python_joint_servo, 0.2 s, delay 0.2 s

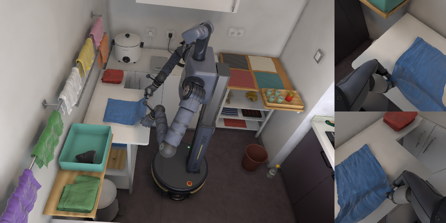R joints 13 54 -62 130 10 -66 145, 359 -132 63, 19 70 -69, 54 -66 -52, 0, tips 15 41 125, 17 53 126, 6 45 63, -10 43 56, -22 42 51. L joints 26 44 -79 129 6 -77 157, 356 69 62, 21 -69 -69, -52 -68 52, 0, tips 15 -38 125, 17 -51 126, 6 -45 63, -10 -43 56, -22 -42 51. Torso joints 848. Base. Camera 257 1202 1370, -4 -69 -73, -99 -4 9
right.servo_j([0.220, 0.946, -1.085, 2.277, 0.178, -1.160, 2.534])
right.gripper.move(0.000)
right.move_thumb(0.015, 0.041, 0.125)
right.move_index(0.017, 0.053, 0.126)
right.move_middle(0.006, 0.045, 0.063)
right.move_ring(-0.010, 0.043, 0.056)
right.move_little(-0.022, 0.042, 0.051)
left.servo_j([0.447, 0.764, -1.373, 2.244, 0.097, -1.340, 2.740])
left.gripper.move(0.000)
left.move_thumb(0.015, -0.038, 0.125)
left.move_index(0.017, -0.051, 0.126)
left.move_middle(0.006, -0.045, 0.063)
left.move_ring(-0.010, -0.043, 0.056)
left.move_little(-0.022, -0.042, 0.051)
torso.move(0.848)
base.move(0.000, 0.000, 0.000)

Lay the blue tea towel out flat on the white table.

right.servo_j([0.148, 0.951, -1.108, 2.238, 0.083, -1.082, 2.574])
right.move_thumb(0.017, 0.063, 0.115)
right.move_index(0.020, 0.030, 0.116)
right.move_middle(0.006, 0.044, 0.063)
right.move_little(-0.021, 0.041, 0.051)
left.servo_j([0.280, 0.737, -1.288, 2.204, -0.003, -1.299, 2.683])
left.move_thumb(0.017, -0.064, 0.115)
left.move_index(0.021, -0.027, 0.115)
left.move_middle(0.006, -0.044, 0.063)
left.move_little(-0.021, -0.041, 0.051)
